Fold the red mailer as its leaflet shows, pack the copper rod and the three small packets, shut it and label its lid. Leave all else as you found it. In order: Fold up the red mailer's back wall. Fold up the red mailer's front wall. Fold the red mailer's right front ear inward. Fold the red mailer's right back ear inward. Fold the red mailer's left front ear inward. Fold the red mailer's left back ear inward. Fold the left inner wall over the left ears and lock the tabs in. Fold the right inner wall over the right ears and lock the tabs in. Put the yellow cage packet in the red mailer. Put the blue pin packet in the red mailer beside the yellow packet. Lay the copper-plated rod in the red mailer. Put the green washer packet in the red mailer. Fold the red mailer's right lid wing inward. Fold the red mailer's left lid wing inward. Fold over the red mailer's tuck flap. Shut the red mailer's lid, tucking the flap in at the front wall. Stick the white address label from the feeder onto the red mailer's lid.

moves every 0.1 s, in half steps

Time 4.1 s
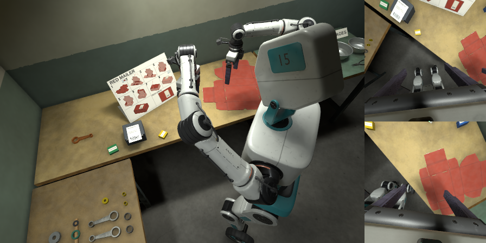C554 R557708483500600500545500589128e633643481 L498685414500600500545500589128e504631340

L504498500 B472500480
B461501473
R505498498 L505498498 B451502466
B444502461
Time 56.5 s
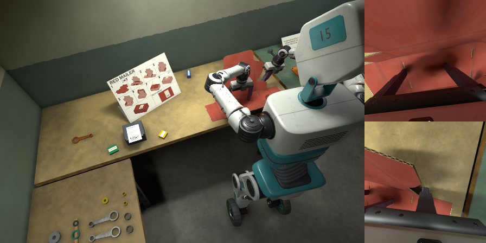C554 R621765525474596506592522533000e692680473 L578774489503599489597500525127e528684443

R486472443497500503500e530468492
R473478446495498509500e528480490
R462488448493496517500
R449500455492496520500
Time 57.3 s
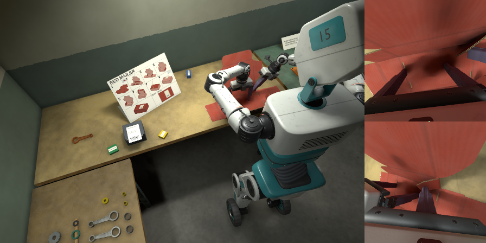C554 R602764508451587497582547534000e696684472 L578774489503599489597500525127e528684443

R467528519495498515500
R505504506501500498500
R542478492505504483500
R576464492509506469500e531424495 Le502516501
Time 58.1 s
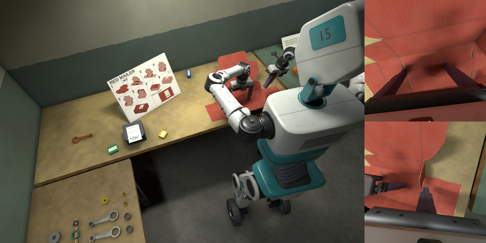C554 R621756506475597504592522533000e701670470 L578774489503599489597500525127e528684444

Re503496499
R502504501
hold
hold
hold
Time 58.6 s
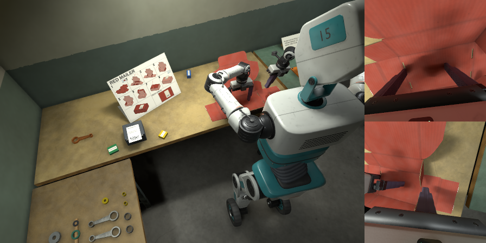C554 R622756506477597504592521533000e701670470 L578774489503599489597500525127e528684444

hold
R499504504
R498504506
hold
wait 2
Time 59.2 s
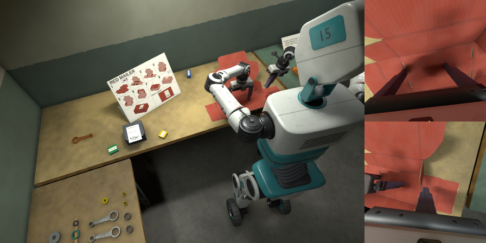C554 R622756506477597504592521533000e701670470 L578774489503599489597500525127e528684444

R499492497497500497500 L495504494
R498478493494502494500 L494476492498498499460
R498466487493502489500 L488446479503498497460
R498458480493502489500 L481430461508498496460
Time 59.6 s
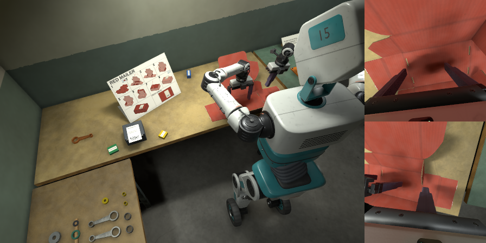C554 R622751504482598500594517531000e699667470 L576766486504599491597499526118e524680442

R499462483493502489500 L468442440510496495500
R496474486492500491500 L460458425513496493460
R475490486494500492500 L458464418514496494460
R452500481495500490500 L459464416514496494460
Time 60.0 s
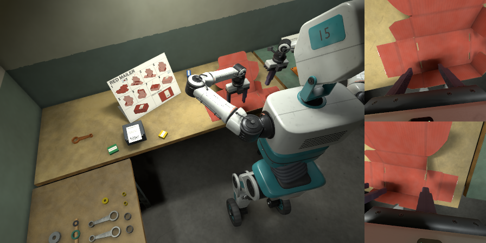C554 R618746500489599495595512530000e694664471 L568756470508600502596491528084e505673428

R431506474494500486500e405494515 L461470417513496492460
R417510472493500483540e386500511 L466480414513498492460
R418518473495500484540e386510504 L475500413513498493460
R431528474496498486540 L484518416511500493467
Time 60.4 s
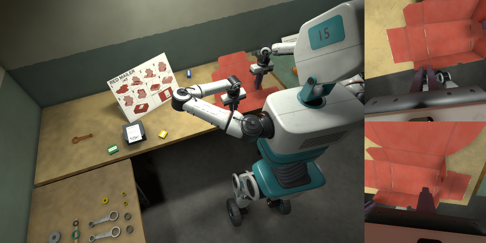C554 R601749494501599490596502529003e671664473 L561754451514598514594483528002e489672408

R457552484496498492540 L495540436507500492500
R479576493497500497540 L499554462505500491500e485528462
R494586500500500500540 L499558483502502494500e493522483
R500580500502500501540 L500550494501502496500
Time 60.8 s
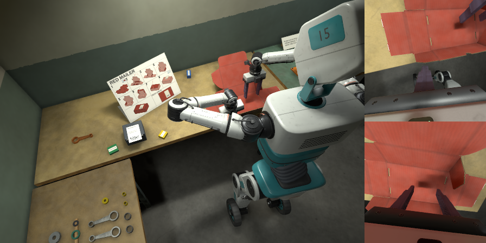C554 R597764493504599488595500530085e660673473 L561765444519597517594477526000e484678397

R502564501502500501525 L499530497
R500550500
R499536502
R500526500
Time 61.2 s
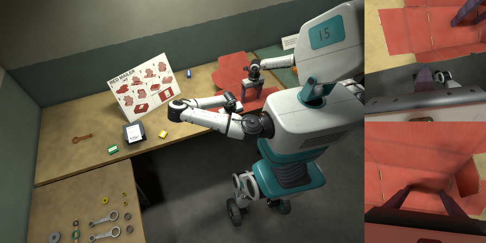C554 R597774493504599488595500530099e659680473 L560767443520596517593476526000e484679397

R502522501
R502526501
hold
R503528499
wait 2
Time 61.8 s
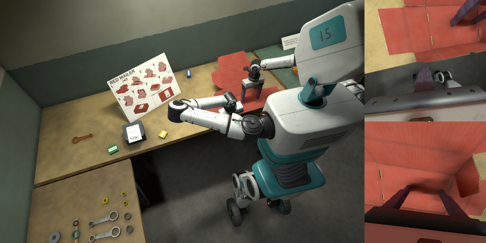C554 R596774493503599489595500530099e659680473 L561767443520596517593476526000e484679397

hold
L499500504
L498498506
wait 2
L499502504
hold
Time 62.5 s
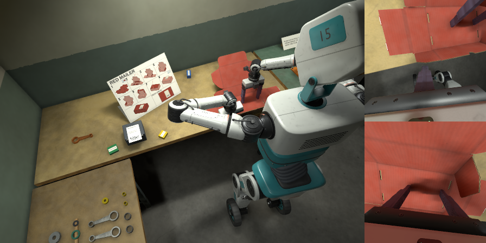C554 R596774493503599489595500530099e659680473 L560767444520596517593476526000e484679397

L498502506
L492502520
L486502533
L488502526
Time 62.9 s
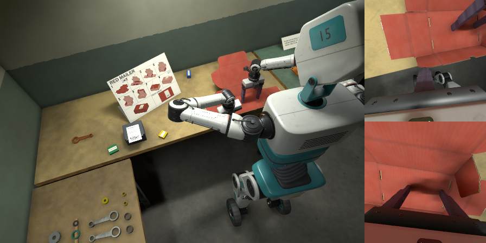C554 R596774493503599489595500530099e659680473 L559767448520596517593476526000e485679398

hold
hold
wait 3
L499504502
hold
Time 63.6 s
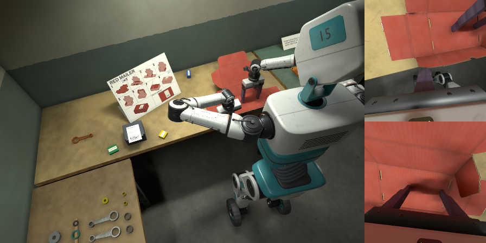C554 R596774493503599489595500530099e659680473 L558767448520596517593476526000e485679398

hold
hold
L489492528497500501500
L483482555497500503500
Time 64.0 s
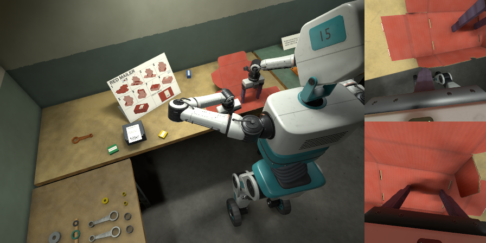C554 R596774493503599490595500530099e659680473 L558766450520597517594477526000e485679399

L491478568499500502500
L506480567501500498500
L524488566503500490500
L537496564507502483500e516502530
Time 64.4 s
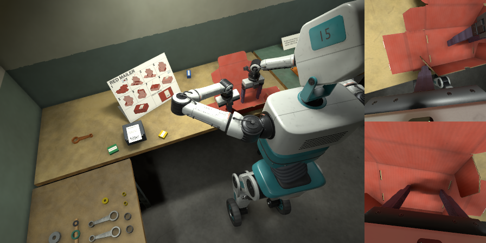C554 R596774493503599490596500529099e659680473 L559762464522596517593475526000e488677407

L549506551509502478500
L560512535508502475500
L567520514508502473500
L566524497508502473500
